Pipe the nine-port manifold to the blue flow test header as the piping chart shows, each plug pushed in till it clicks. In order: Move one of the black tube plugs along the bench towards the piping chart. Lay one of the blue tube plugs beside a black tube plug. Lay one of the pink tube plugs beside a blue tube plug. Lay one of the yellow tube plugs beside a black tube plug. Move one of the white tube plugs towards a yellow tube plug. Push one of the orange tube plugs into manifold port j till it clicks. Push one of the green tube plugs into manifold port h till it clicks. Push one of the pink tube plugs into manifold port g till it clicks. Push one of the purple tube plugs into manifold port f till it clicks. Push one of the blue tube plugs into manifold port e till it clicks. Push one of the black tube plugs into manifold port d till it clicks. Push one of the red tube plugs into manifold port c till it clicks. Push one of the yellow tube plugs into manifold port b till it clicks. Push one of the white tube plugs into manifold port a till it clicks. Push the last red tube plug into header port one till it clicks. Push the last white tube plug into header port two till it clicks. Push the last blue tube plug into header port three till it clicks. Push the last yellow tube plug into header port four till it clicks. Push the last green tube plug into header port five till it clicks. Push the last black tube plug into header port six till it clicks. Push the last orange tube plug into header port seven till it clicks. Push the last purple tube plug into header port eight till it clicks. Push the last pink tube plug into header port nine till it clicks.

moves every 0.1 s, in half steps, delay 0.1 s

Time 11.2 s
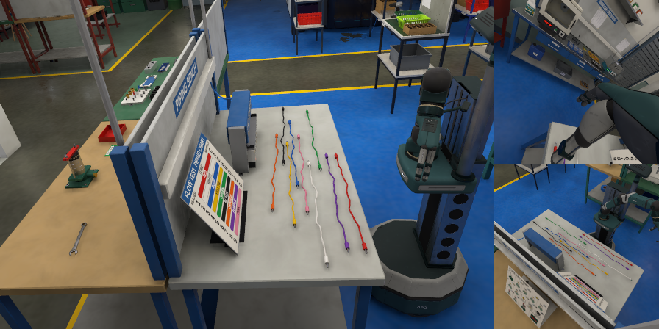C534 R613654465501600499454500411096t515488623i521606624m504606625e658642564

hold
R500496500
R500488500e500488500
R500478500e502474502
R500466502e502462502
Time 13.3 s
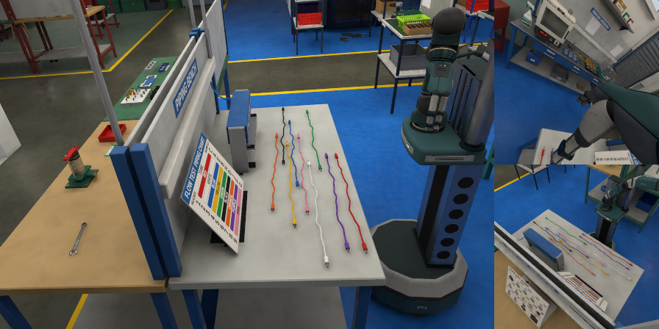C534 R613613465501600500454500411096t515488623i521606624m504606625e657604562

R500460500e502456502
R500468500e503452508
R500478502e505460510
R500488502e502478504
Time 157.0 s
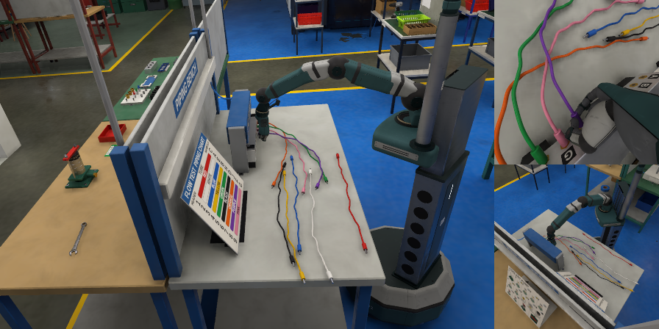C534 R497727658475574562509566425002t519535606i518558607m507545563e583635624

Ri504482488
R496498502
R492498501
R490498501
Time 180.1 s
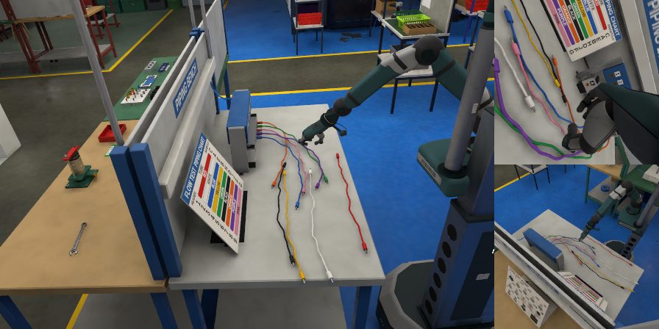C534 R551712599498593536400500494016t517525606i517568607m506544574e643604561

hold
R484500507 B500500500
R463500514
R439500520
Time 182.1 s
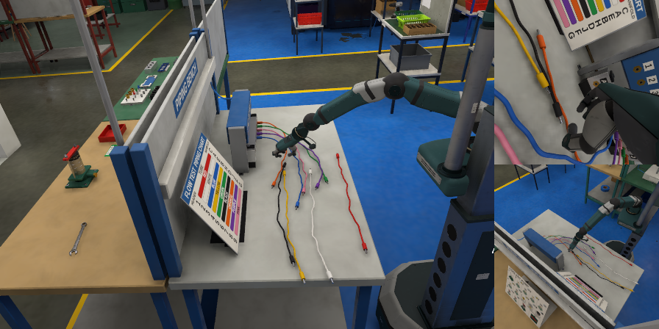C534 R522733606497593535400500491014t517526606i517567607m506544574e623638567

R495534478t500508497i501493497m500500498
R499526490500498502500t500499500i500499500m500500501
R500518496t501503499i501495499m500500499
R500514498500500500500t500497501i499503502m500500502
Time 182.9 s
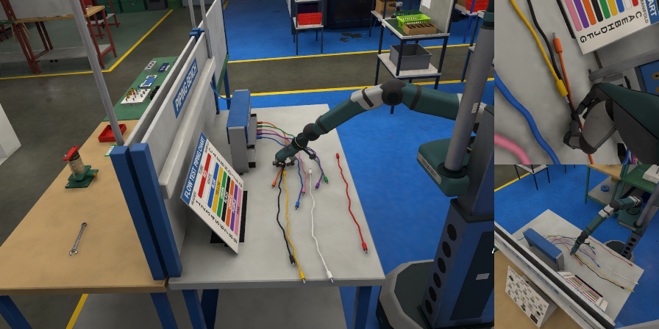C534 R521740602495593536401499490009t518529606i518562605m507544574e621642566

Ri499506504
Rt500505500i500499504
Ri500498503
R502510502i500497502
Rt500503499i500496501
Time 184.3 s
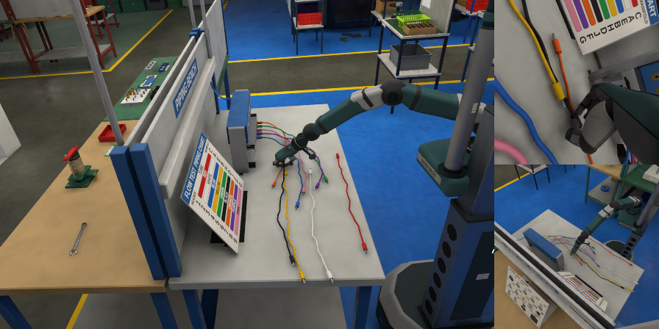C534 R521740602495593536401499490003t518534606i518559606m507544568e621642566

hold
Rm500500497
hold
Rt500504498i500496499m500500501
R504514502t500499500i500501501m500500506
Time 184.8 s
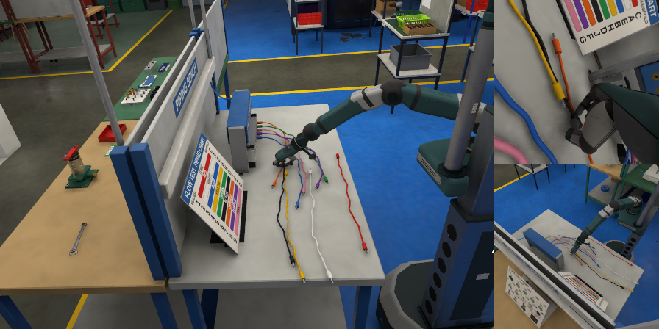C534 R521740602495593536401499490003t518534606i518559606m507544565e621642566

R504516502t500496502i499505502
R506516502t500495502m500500506
R504516500t500496500i499506503m499500505
Rt500499499i499506504
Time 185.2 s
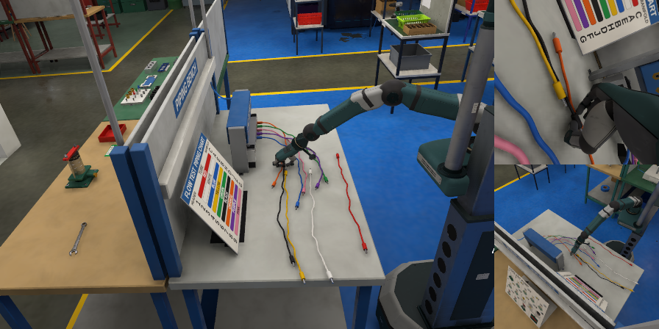C534 R521740602495593536401499490008t518529607i518561605m506543572e621642566

Ri499507505m500500502
hold
Rt500505500i499501505
Ri500499503
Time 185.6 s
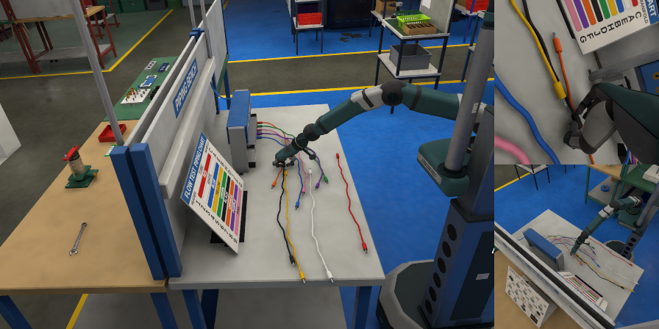C534 R521740602495593536401498490007t518530607i518561605m506543574e621642566

Rt500505500i500498503
Rt500501500i500500503
R506516502t500501498i500500501
Rt500504497i500497500m500500497
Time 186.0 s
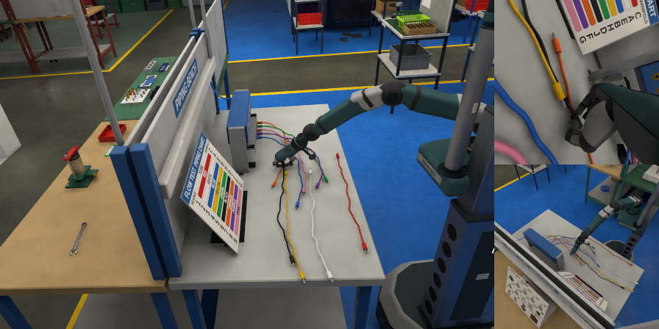C534 R520740602495593536401498490003t518533607i519559606m507543574e621642566

Rt501507496i501495499
Rm500500497
Rm500500497
R506512500t501509496i501493499m500500497
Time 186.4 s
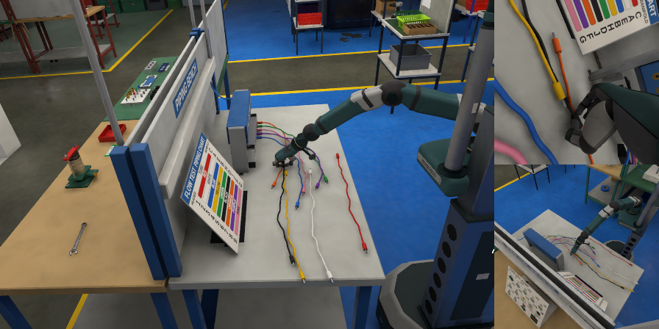C534 R520740602495593536401498490003t518533606i519559605m507543570e621642566

R506496500t502515492i502488496m500500497
R506474500t502520488i503484492m500500497
R508442501i503483491m500500497
R510416499t502521487i503483489m500500497
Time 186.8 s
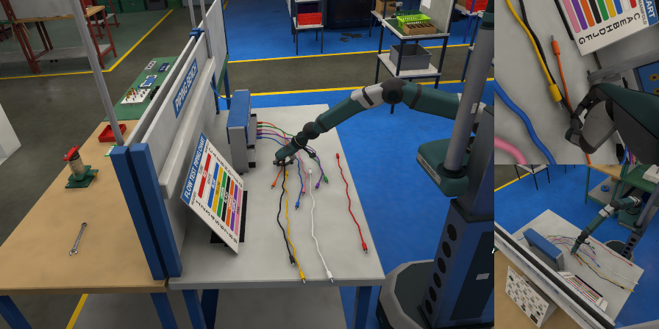C534 R521735602496593536401500489002t518534607i519558607m507543566e623637565

R522408493m500500497
R537414488i503483489m500501498
R555428482
R570442477
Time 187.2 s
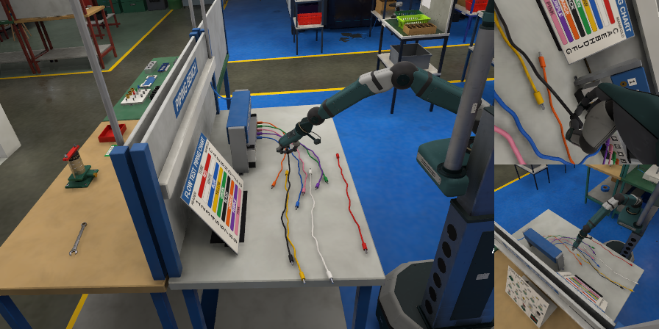C534 R528717600495593536401499489002t517534607i519558607m507544563e630620563

R580462471
R586478470
R586490470
R580496473
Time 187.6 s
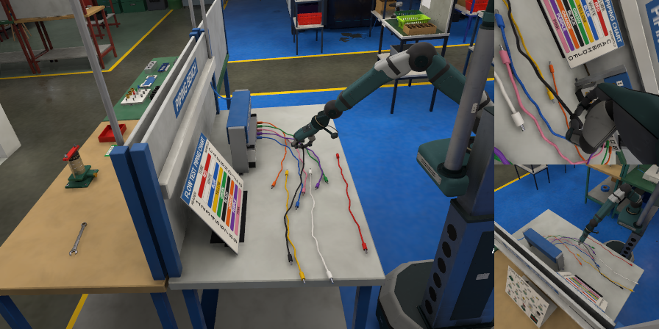C534 R546711593495593536401499489002t518534608i519558607m507544563e641605559

R566502478
R551502483
R529500490
hold
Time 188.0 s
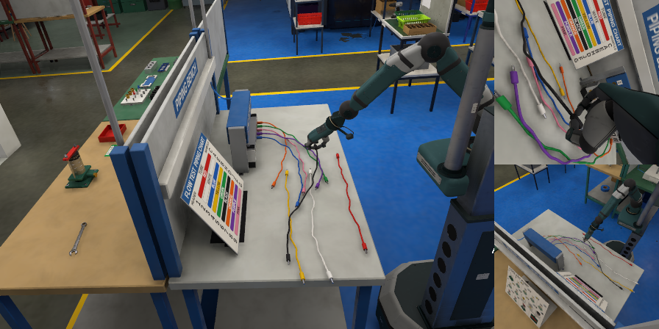C534 R556711590495593536401499489002t518534608i519558607m507544563e647600557

hold
hold
B502500501
B508500504
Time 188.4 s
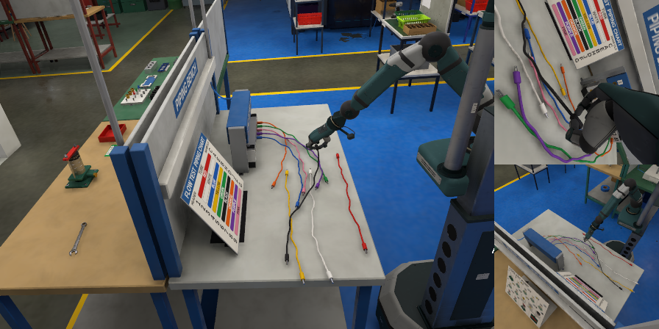C534 R556711590496593536401500489002t517534608i519558607m507544563e647600557

B517500509
B527500514
B537501518
B545501522
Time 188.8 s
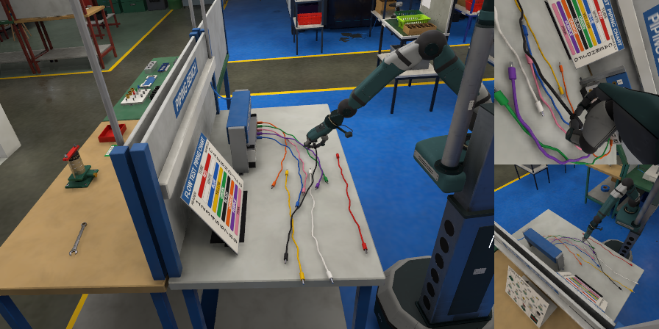C534 R553711595494593535401500486002t517534608i519558607m507544563e645600566

R500502500 B551501525
B557501528
B563502532
B568502534
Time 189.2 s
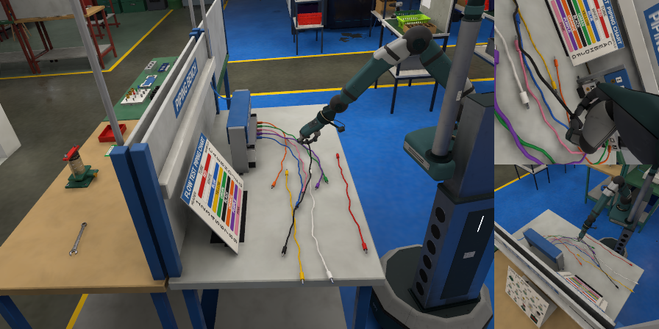C534 R546711606492593535403500478002t517534608i519558607m507544563e639600584

B571502534
B572502534
B572502536
B571502536
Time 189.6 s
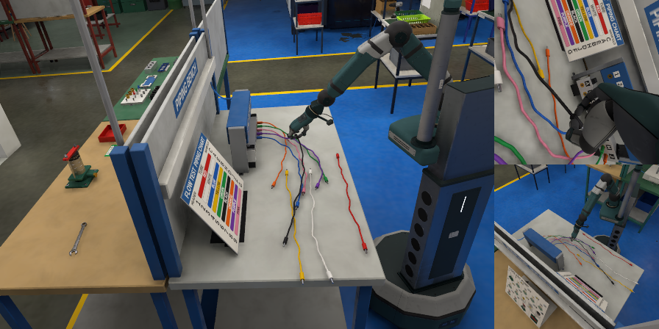C534 R535711620488593534405500468002t517534608i519558607m507544563e630600607

B570502535
B566502533
B560502530
B555502527
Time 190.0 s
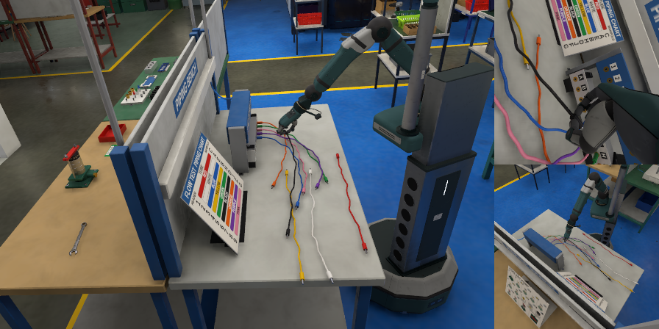C534 R523712631485593532409500459002t517534608i519558607m507544563e619600628

B548501523
B541501518
B532501515
R502498498 B522501511
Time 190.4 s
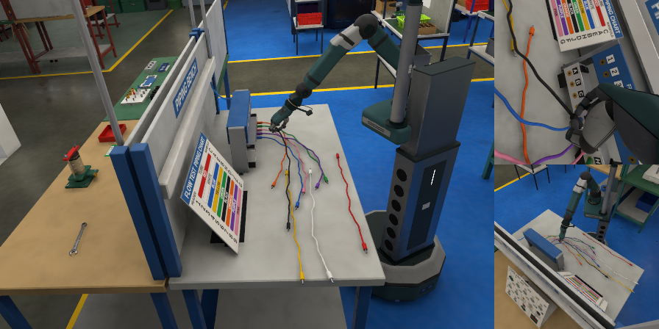C534 R515712638483593531412500453002t517534608i519558607m507544563e611600640

B513500505
hold
hold
hold
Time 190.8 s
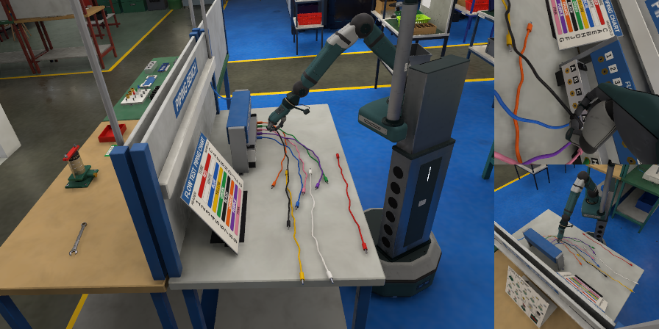C534 R514711639483593531412500453002t517534608i519558607m507544563e610600643

hold
hold
R500500498504494496500
R500500494509488493500
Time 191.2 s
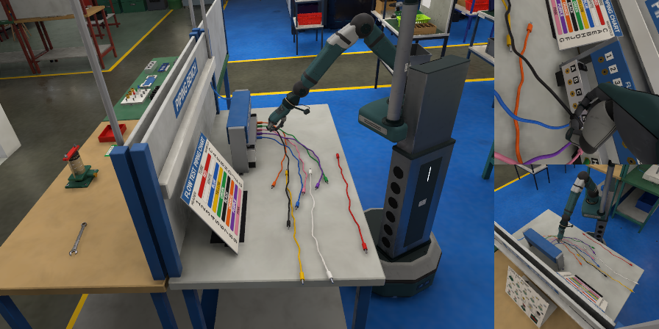C534 R514711639483593532413501451002t517534608i519558607m507544563e610600643

R499502490513482489500
R497502488517478487500
R497502486517474485500
R499502484517472485500
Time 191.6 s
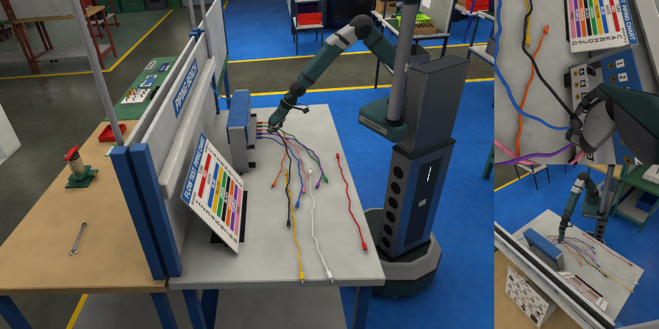C534 R513712637486591540422515439002t517534608i519558607m507544563e608601641

R499502484517472485500
R499502486517472485500
R499502486517470485500
R499502486515470485500
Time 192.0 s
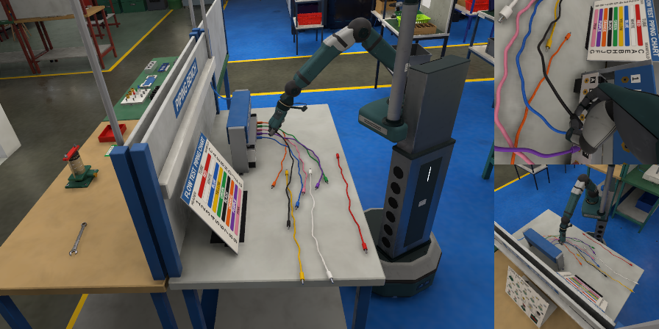C534 R513712634486586548439531427002t518534608i519558607m507544563e606604639

R501502486515470485500
R501504486513470485500
R499504486513470485500t503522485i503483490m500501499
R499502486513470485500
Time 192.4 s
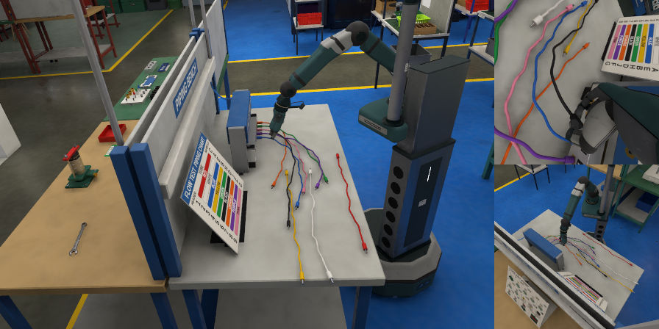C534 R513713632484583554460544420003t518534608i519558607m507545563e603607637

R501502486511470485500
R501502488511468485500
R501502488511468485500
R499504488509468485500
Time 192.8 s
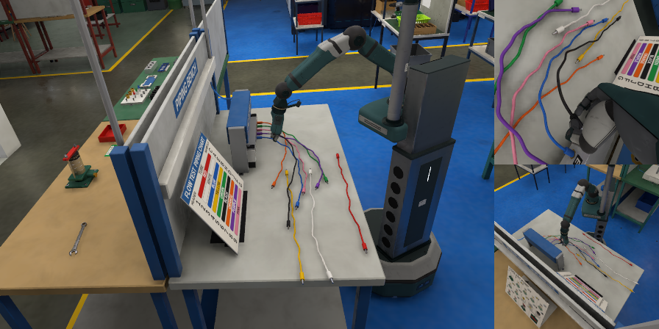C534 R513713629480580557484555418003t518534608i519558607m507545563e600610635

R497510488509468485500
R493520489507470484500
R483538491505478488500
R472552494505484492500
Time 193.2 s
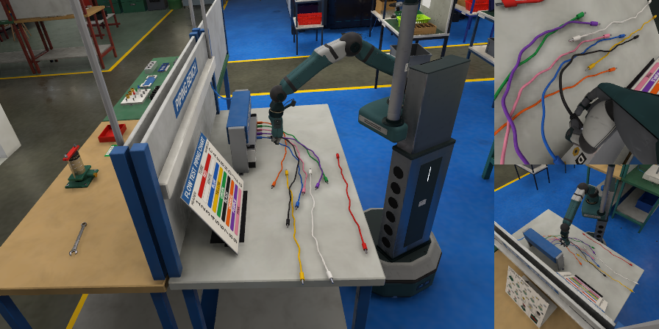C534 R511717627477579557507560420003t518534608i519558607m507545563e595618633

R474550498
R482538501
R490520501
hold
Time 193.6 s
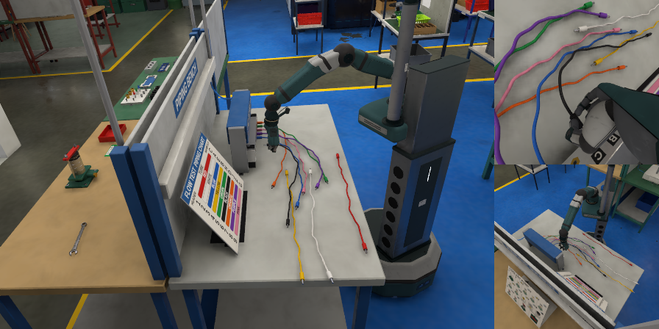C534 R507726626476579557511560421003t518534608i519558607m507545563e590626633

hold
hold
R502498500500500500500
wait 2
R502498502
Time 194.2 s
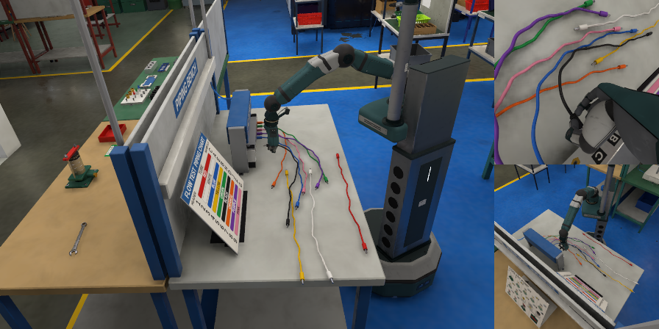C534 R507726626476579557510560421003t518534608i519558607m507545563e590626633

hold
R500498500
hold
hold
hold
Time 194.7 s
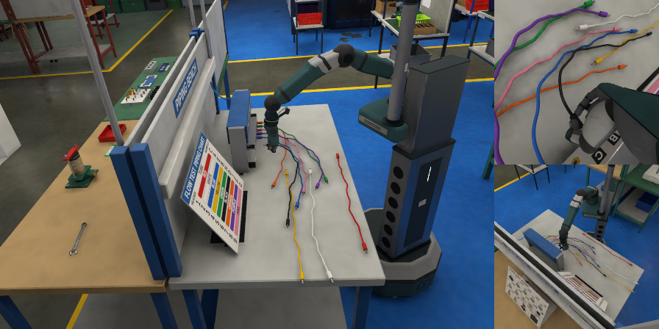C534 R507725627476579557510560421003t518534608i519558607m507545563e590626633

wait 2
R495500520
R487502539500502502500
R481504551
R479504549500502502500
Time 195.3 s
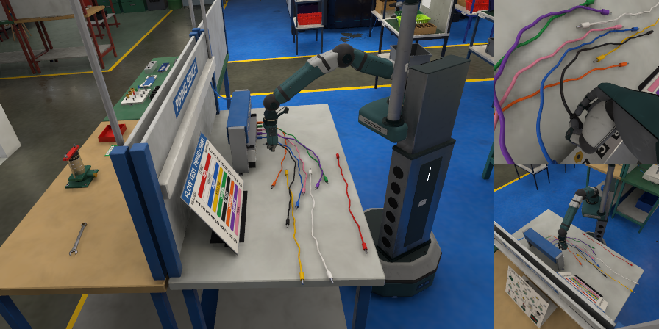C534 R505726632476578557509560421003t518534608i519558607m507545563e589627636

R478500533
R479498515
R486500503
R494500502500500500500
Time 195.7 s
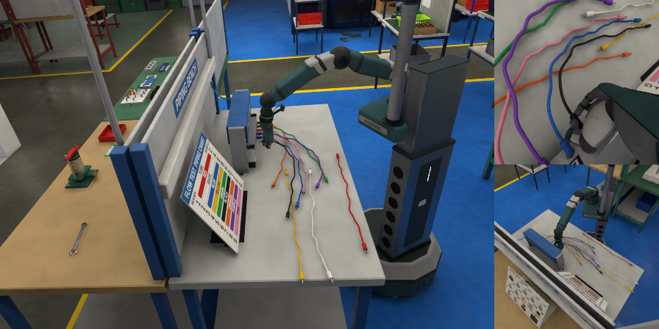C534 R500726637476578558508561421003t518534608i519558607m507545563e587630638

hold
hold
hold
hold
R500500500
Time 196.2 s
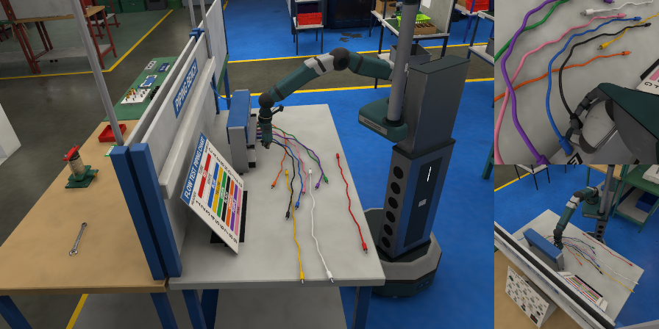C534 R500726638476578558508561421003t518534608i519558607m507545563e587631638

R498500500
hold
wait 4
R500498498
R496498498
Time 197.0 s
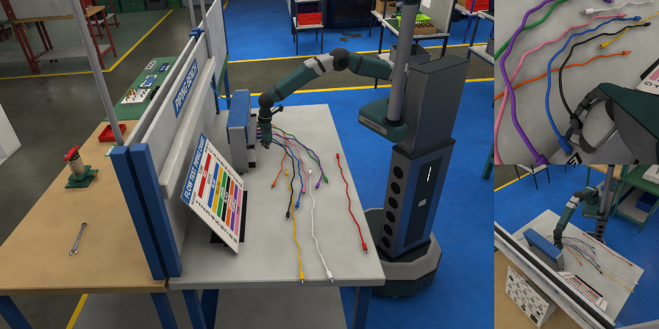C534 R500726637476578558508561421003t518534608i519558607m507545563e587631638

R492498499
R490500499
R488498499
R488498499
